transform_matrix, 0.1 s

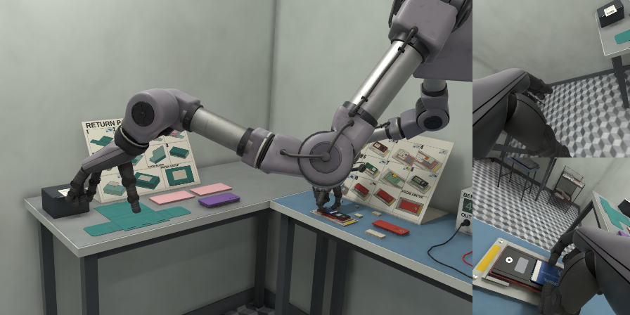R 293 -402 16, -10 7 -99, 62 78 -1, 17, tips 16 24 109, 23 66 110, 5 45 62, -12 42 56, -28 40 51. L 592 425 266, 0 0 -100, -100 0 0, 96, tips 15 12 123, 26 -105 124, 5 -106 125, -16 -106 122, -40 -102 103. Base. Camera 45 1195 607, 34 -91 -25, -93 -36 4
right matrix: -0.777 0.621 -0.104 0.293 0.617 0.784 0.074 -0.402 0.128 -0.007 -0.992 0.016; gripper: 0.017; thumb: 0.016 0.024 0.109; index: 0.023 0.066 0.110; middle: 0.005 0.045 0.062; ring: -0.012 0.042 0.056; little: -0.028 0.040 0.051
left matrix: 0.001 -1.000 0.000 0.592 -1.000 -0.001 0.001 0.425 -0.001 0.000 -1.000 0.266; gripper: 0.096; thumb: 0.015 0.012 0.123; index: 0.026 -0.105 0.124; middle: 0.005 -0.106 0.125; ring: -0.016 -0.106 0.122; little: -0.040 -0.102 0.103
base: 0.000 0.000 0.000

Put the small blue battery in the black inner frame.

right matrix: -0.776 0.622 -0.105 0.293 0.617 0.783 0.073 -0.402 0.128 -0.008 -0.992 0.016; gripper: 0.001; thumb: 0.017 0.027 0.108; index: 0.023 0.063 0.109; ring: -0.012 0.043 0.056; little: -0.027 0.040 0.052
left matrix: 0.001 -1.000 0.001 0.592 -1.000 -0.001 0.001 0.425 -0.001 -0.001 -1.000 0.266
